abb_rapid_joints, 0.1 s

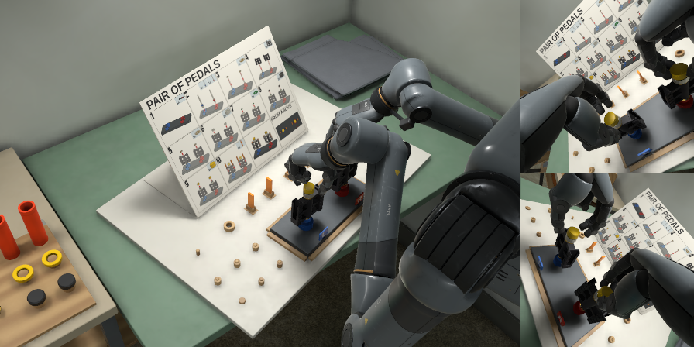R joints 0 30 -27 137 23 -82 11, 443 -112 161, 0 1 -100, 83 55 1, 14, tips 17 31 123, 25 61 125, 6 61 123, -14 43 56. L joints 9 12 -48 126 -14 -99 47, 440 25 169, 0 1 -100, -100 1 0, 40, tips 17 -20 123, 26 -77 124, 6 -75 124, -13 -40 64. Torso joints 719. Base. Camera -33 740 1045, 46 -54 -71, -75 -66 0
T_ROB_R: MoveAbsJ [0.4,29.6,-27.0,136.8,23.1,-82.3,11.3], vmax, fine, tool0;
T_ROB_R: g_MoveTo 14.3;
T_ROB_R: Set_thumb [16.6,30.6,123.2];
T_ROB_R: Set_index [24.8,61.4,124.7];
T_ROB_R: Set_middle [5.6,61.5,123.4];
T_ROB_R: Set_ring [-13.6,43.3,56.4];
T_ROB_L: MoveAbsJ [8.9,11.6,-48.0,126.0,-14.5,-99.3,46.9], vmax, fine, tool0;
T_ROB_L: g_MoveTo 39.6;
T_ROB_L: Set_thumb [16.7,-19.8,123.1];
T_ROB_L: Set_index [26.3,-77.0,124.2];
T_ROB_L: Set_middle [5.6,-74.8,124.4];
T_ROB_L: Set_ring [-13.2,-40.2,64.1];
Set_torso [718.9];
Set_base [0.0,0.0,0.0];

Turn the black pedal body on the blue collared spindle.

T_ROB_R: MoveAbsJ [-0.5,29.6,-27.5,135.7,22.4,-80.6,10.8], vmax, fine, tool0;
T_ROB_R: g_MoveTo 0.1;
T_ROB_R: Set_thumb [19.9,58.8,111.9];
T_ROB_R: Set_index [23.8,46.9,119.8];
T_ROB_R: Set_middle [5.6,46.5,116.4];
T_ROB_R: Set_ring [-13.5,43.3,56.3];
T_ROB_L: MoveAbsJ [11.5,12.5,-47.9,126.7,-12.4,-101.5,47.9], vmax, fine, tool0;
T_ROB_L: g_MoveTo 40.9;
T_ROB_L: Set_thumb [16.7,-18.5,123.1];
T_ROB_L: Set_index [26.4,-76.0,124.8];
T_ROB_L: Set_middle [5.6,-75.6,124.4];
T_ROB_L: Set_ring [-13.2,-40.3,66.4];
Set_base [0.1,0.0,0.0];
